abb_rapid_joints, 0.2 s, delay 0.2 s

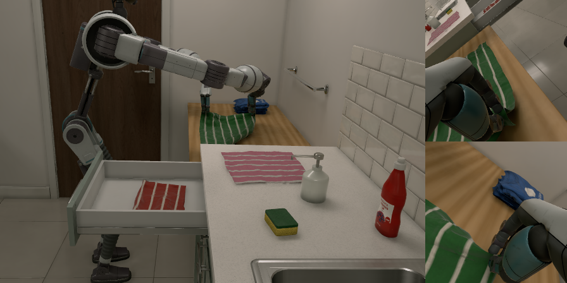R joints 93 10 -87 53 103 -51 -47, 855 134 887, 4 0 -100, 19 98 1, 0, tips 22 51 150, 30 70 153, 6 71 153. L joints 84 59 -83 106 108 -58 -68, 580 195 893, 4 -3 -100, 20 98 -2, 0, tips 21 -50 151, 29 -69 153, 6 -71 153. Torso joints 508. Base. Camera 31 -2035 1503, 25 91 -33, 97 -25 5
T_ROB_R: MoveAbsJ [93.1,10.0,-86.9,53.0,102.5,-50.6,-47.0], vmax, fine, tool0;
T_ROB_R: g_MoveTo 0.0;
T_ROB_R: Set_thumb [22.0,50.6,150.4];
T_ROB_R: Set_index [30.0,69.9,152.7];
T_ROB_R: Set_middle [5.8,71.0,152.9];
T_ROB_L: MoveAbsJ [84.3,59.4,-83.5,106.2,107.9,-58.0,-67.8], vmax, fine, tool0;
T_ROB_L: g_MoveTo 0.0;
T_ROB_L: Set_thumb [21.2,-50.1,150.8];
T_ROB_L: Set_index [29.3,-68.7,153.1];
T_ROB_L: Set_middle [6.1,-70.9,152.6];
Set_torso [507.7];
Set_base [0.0,0.0,0.0];

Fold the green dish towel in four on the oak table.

T_ROB_R: MoveAbsJ [96.9,12.6,-88.0,58.1,101.7,-51.7,-42.8], vmax, fine, tool0;
T_ROB_R: g_MoveTo 0.2;
T_ROB_R: Set_thumb [22.0,53.4,149.5];
T_ROB_R: Set_index [29.9,68.0,151.9];
T_ROB_R: Set_middle [5.8,70.8,152.4];
T_ROB_L: MoveAbsJ [87.0,60.0,-82.1,110.2,106.1,-58.1,-62.4], vmax, fine, tool0;
T_ROB_L: Set_thumb [22.4,-54.1,149.6];
T_ROB_L: Set_index [29.1,-65.1,151.9];
T_ROB_L: Set_middle [6.1,-70.8,152.6];
Set_base [0.1,0.0,0.0];
